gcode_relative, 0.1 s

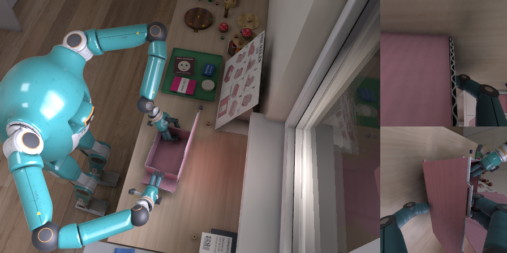R 512 -157 881, 4 80 -60, 2 60 80, 47, tips 0 -32 125, 12 32 131, -12 32 131. L 521 103 833, 60 -2 -80, 3 100 -1, 4, tips 0 12 129, 12 -10 130, -12 -10 130. Base. Camera 726 -655 2234, -10 50 -86, 97 25 3

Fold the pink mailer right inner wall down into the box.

T1 G91 G1 X0.4 Y0.1 Z0.0 A-0.5 B0.0 C-0.4 S47.3
T1 M100 (thumb) 0.0 -0.1 2.0
T2 G91 G1 X0.0 Y0.0 Z0.0 A0.0 B0.0 C0.0 S0.0
